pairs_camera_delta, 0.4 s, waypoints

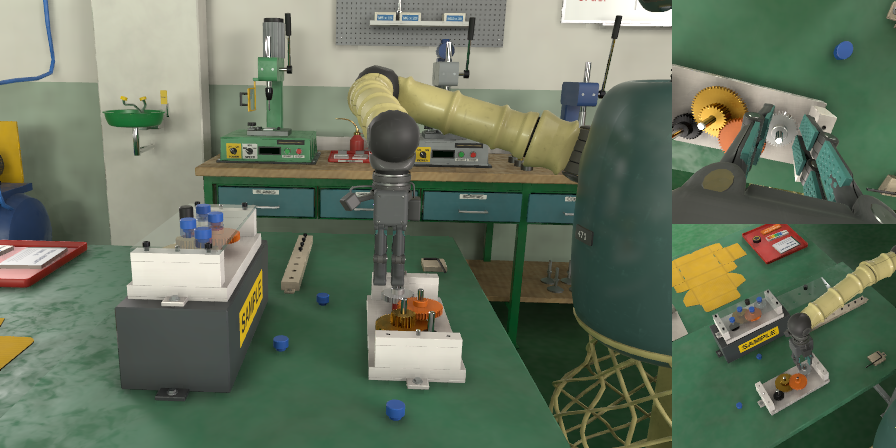R 91 81 1023, -1 97 24, 9 -24 97, 36. Base. Camera 1271, 2 -97 -25

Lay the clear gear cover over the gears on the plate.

position x=-54 y=-41 z=+28 rotation rx=+0.1 ry=+0.0 rz=-0.1 grip=+6 | base forward=+0 left=+0 turn_left=+0.0
